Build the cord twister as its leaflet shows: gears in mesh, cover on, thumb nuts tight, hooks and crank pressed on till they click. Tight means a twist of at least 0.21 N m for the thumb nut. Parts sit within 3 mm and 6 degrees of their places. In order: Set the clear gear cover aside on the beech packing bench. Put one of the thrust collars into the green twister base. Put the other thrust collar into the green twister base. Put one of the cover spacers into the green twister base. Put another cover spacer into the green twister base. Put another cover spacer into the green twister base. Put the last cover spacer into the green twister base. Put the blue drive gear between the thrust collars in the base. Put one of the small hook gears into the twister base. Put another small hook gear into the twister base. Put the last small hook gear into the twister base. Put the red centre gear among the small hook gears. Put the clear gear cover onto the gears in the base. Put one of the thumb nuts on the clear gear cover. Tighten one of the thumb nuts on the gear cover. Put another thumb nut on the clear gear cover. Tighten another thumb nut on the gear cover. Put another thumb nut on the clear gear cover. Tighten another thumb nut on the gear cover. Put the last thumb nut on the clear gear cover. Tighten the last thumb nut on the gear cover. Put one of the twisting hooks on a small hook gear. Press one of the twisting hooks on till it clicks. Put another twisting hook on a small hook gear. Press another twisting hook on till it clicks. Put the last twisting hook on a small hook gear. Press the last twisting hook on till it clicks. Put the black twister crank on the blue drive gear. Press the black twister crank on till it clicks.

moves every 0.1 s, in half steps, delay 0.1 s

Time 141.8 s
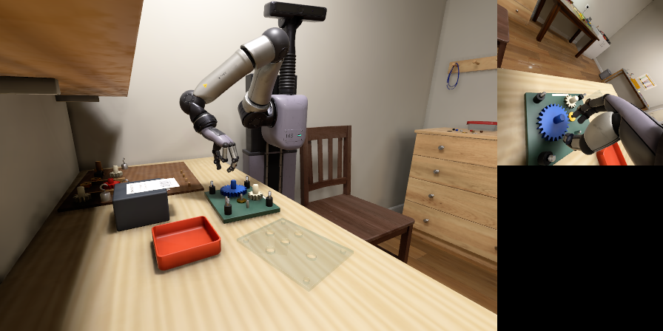C514 R481539410500600500584499446027t512519604i520559605m505559605r492534555e518454438

R408504545501550502500
R410502544501550502500
R409502543500550500500
R408504543500550500500
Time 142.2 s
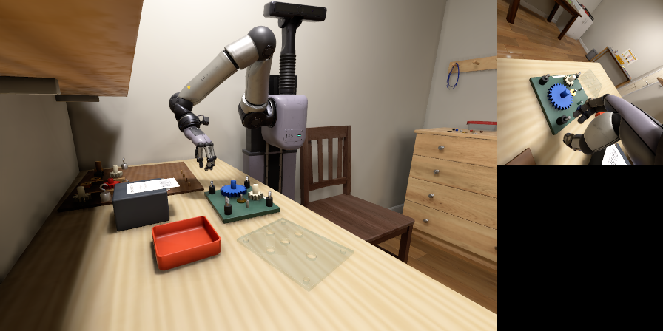C514 R466539417500600500565500424027t512519604i520559605m505559605r492534555e508453436

R408504543501552502500
R408504543501550502500
R409502543501550502500
R410502544501550502500
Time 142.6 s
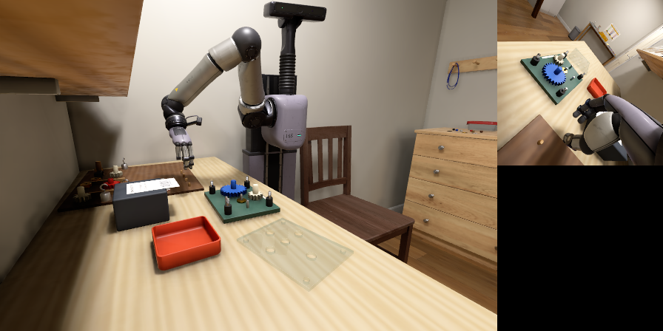C514 R451540424500600500541500409027t512519604i520559605m505559605r492534555e498454435

R408504545501550502500
R408504543500552500500
R408504543498552501500
R409502543498550501500
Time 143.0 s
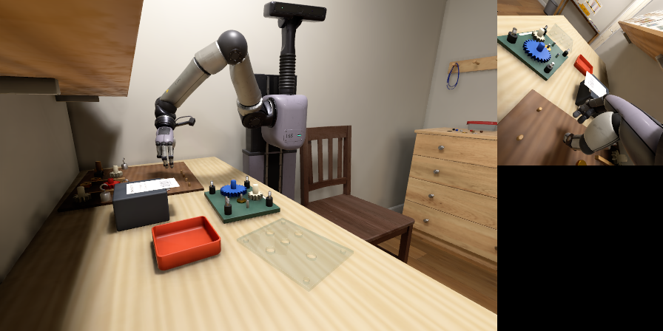C514 R435541431500600500513500401027t512519604i520559605m505559605r492534555e487456436

R409502543501550502500
R409502543501550502500
R409504543501550502500
R409504543501550502500
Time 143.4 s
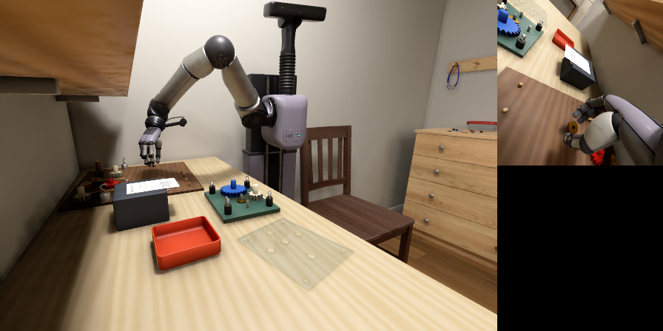C514 R420542438500600500484500401027t512519604i520559605m505559605r492534555e478459437

R408502543501552502500
R409502543498552501500
R408502543498550501500
R409502543499550503500
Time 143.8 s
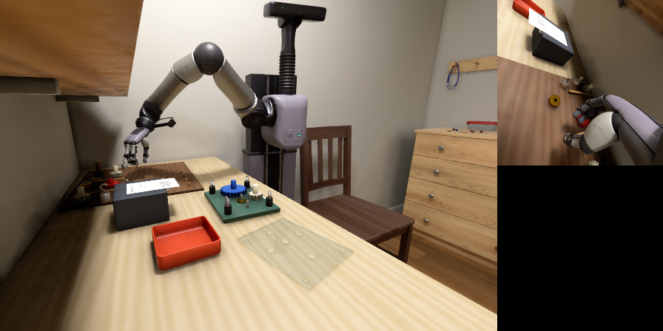C514 R405542445501600500457500410027t512519604i520559605m505559605r492534555e470463438

R407504542501550502500
R408504541501550502500
R412504539501548502500
R421504534501544502500
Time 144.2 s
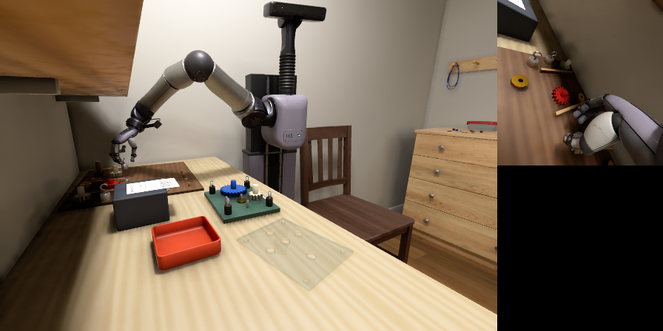C514 R389543452501600500433500426027t512519604i520559605m505559605r492534555e462468440

R440504524499534503500e469522514
R461504517499522503500
R480504509
hold
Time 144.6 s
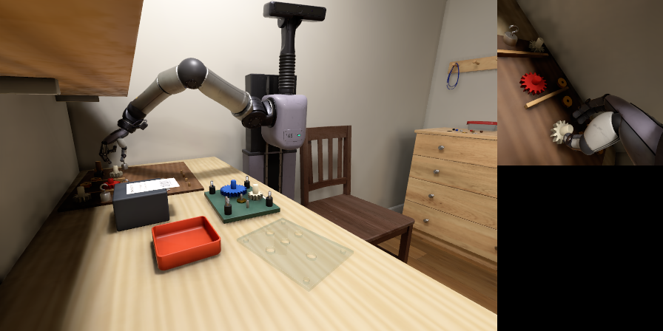C514 R378544456500600500419500441027t512519604i520559605m505559605r492534555e457472443

R498502501500502500500
R500500500
hold
hold
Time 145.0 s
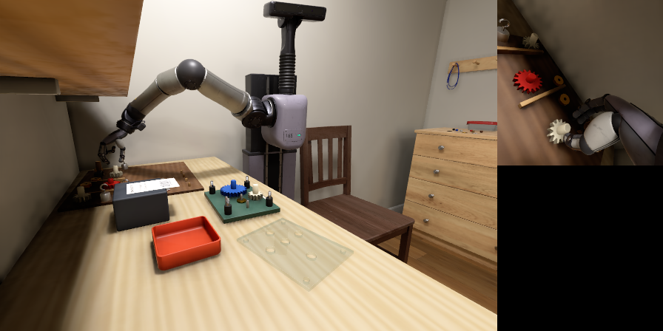C514 R377545457500600500418500443027t512519604i520559605m505559605r492534555e456473443

hold
R504512498
R504524498t500502500i500498500m501498500
R504534498t500504500i500499500
R504532498t500502500i500498500m500498500
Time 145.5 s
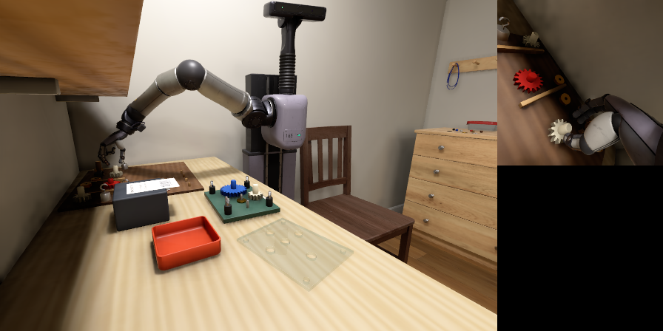C514 R377547457500600500418500443026t513520604i520559605m505559605r492534555e456474443

R504522498t500503500
Rt500499500
R503504501t500499500
Rt500503500i500497500m500496500
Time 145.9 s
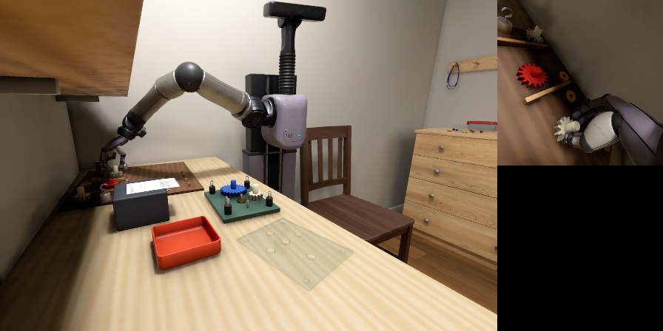C514 R377551456500600500418500443022t513523604i520557605m505557605r492534555e455475444

Rt500504500i500496500m500495500
Rt500504500i500496500m500495500
Rt500504500i500496500m500495500
Rt500504500i500496500m500495500
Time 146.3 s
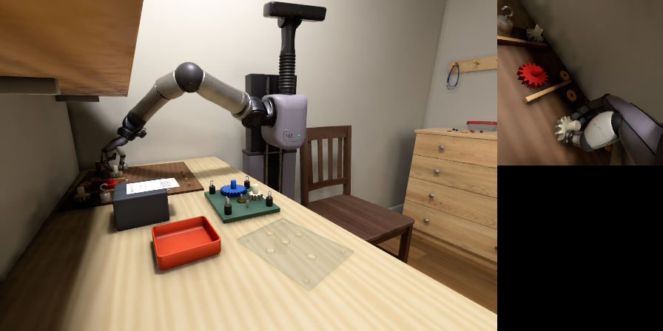C514 R377551456500600500418500443015t513525604i520553605m505552605r492534555e455475444

Rt500502500i500496500m500495500
Rt500499500i500496500m500500499
Rt500503499i499500500m500498499
Rt500508498i499499499m500497498
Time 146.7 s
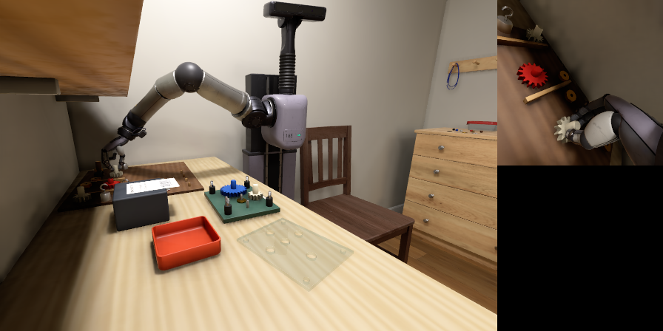C514 R377551456500600500418500443011t513526605i520549605m505549606r492534555e455475444

Rt501511497i499498499m500495498r500500497
hold
Rt500508498i500497499
Rr500500498
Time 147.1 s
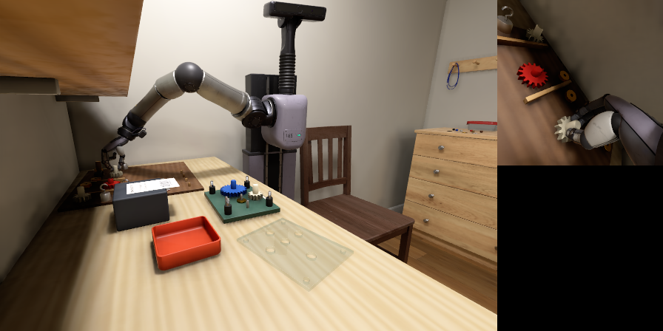C514 R377551456500600500418500443009t513528604i520550605m505550605r492534553e455475444

Rr500500498
hold
Rr500500498
hold
R502488499
